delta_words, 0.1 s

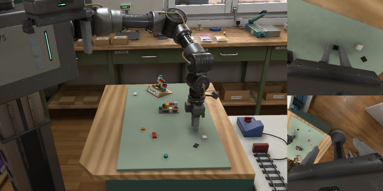R -178 183 556, 0 100 0, -70 0 -72, 110. L 198 655 963, 0 100 0, 5 0 -100, 28. Base. Camera 1545, -2 46 89, 100 3 0

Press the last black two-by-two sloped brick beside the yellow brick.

R right 0 L down 3 tipaway 0 close 21 B500500500
